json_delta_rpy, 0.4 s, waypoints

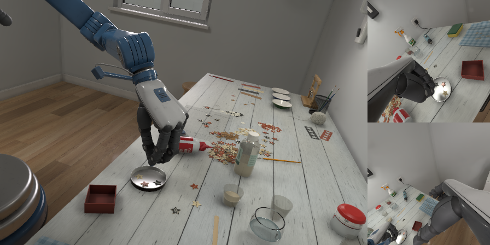R 651 -319 357, 65 37 -66, 44 -89 -7, 136, tips 21 -15 175, 30 148 177, 6 149 178, -18 150 173, -40 147 146. L 901 -102 65, 0 1 -100, -93 37 0, 0, tips 22 -58 176, 34 -73 177, 9 -75 178, -14 -60 80, -31 -59 72. Camera 1093 -657 453, -21 88 -43, 94 30 16

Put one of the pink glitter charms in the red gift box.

{"right": {"position": {"x": 0.1, "y": -0.1, "z": -0.2}, "rotation": {"roll": -0.1, "pitch": 0.0, "yaw": 0.0}}, "left": {"position": {"x": -0.5, "y": -0.1, "z": 12.7}, "rotation": {"roll": 0.1, "pitch": 0.2, "yaw": -0.1}, "thumb": {"thumb_x": 0.0, "thumb_y": -4.7, "thumb_z": -1.6}, "index": {"index_x": -0.7, "index_y": 1.4, "index_z": -0.6}, "middle": {"middle_x": -0.8, "middle_y": 4.2, "middle_z": -1.8}, "ring": {"ring_x": -0.3, "ring_y": -0.2, "ring_z": 0.4}, "little": {"little_x": 0.7, "little_y": 0.3, "little_z": 0.2}}}
